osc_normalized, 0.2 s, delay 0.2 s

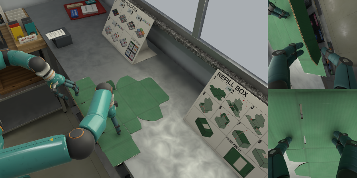R 602 -108 18, 7 1 -100, 0 100 1, 114, tips 0 -67 145, 12 65 146, -12 63 147. L 497 125 63, 41 -26 -87, -78 39 -49, 49, tips 0 34 145, 12 -32 146, -12 -32 147. Base. Camera 333 -738 948, 37 59 -72, 84 -54 0

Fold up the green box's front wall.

[0.068, -0.052, -0.004, 0.008, 0.035, -0.032, -0.78, 0.000, -0.013, -0.006, 0.000, 0.000, 0.000, 0.000, 0.006, 0.001, -0.002, -0.226, 0.055, -0.070, -0.078, -0.162, -0.03, 0.000, 0.025, 0.000, 0.000, -0.026, 0.000, 0.000, -0.026, 0.000, 0.000, 0.000, 0.000]
